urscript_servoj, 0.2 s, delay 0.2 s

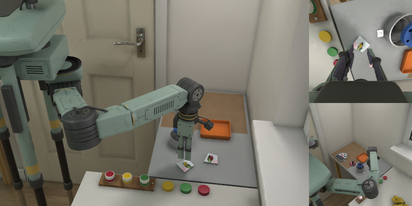R joints 72 102 -86 113 -77 89 56, 660 -112 75, 0 0 -100, 26 97 0, 38. Torso joints 603. Base. Camera 600 -1069 883, -5 84 -54, 100 5 0
servoj([1.2619, 1.7835, -1.5003, 1.9767, -1.3475, 1.5503, 0.9816])
rq_move(175)
set_torso([0.603])
set_base([0.000, 0.000, 0.0000])

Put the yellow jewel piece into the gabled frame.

servoj([1.2555, 1.7601, -1.5404, 1.9858, -1.3853, 1.5218, 0.9902])
rq_move(211)
